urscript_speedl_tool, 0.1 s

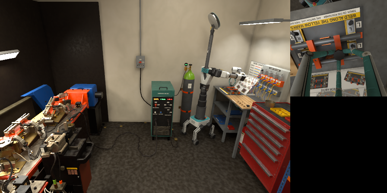R 1546 883 2831, 0 100 0, 66 0 75, 32, tips 0 -21 198, 20 11 199, -19 12 199. Base. Camera 1830, 0 36 93, 100 0 0

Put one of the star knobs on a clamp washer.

speedl(in_tool([0.003, 0.010, 0.000, 0.00, 0.00, 0.00]), a=5)
rq_move(210)
set_thumb([0.000, 0.000, 0.000])
set_index([0.000, 0.000, 0.000])
set_middle([0.000, 0.000, 0.000])
set_base([0.000, 0.000, 0.00])
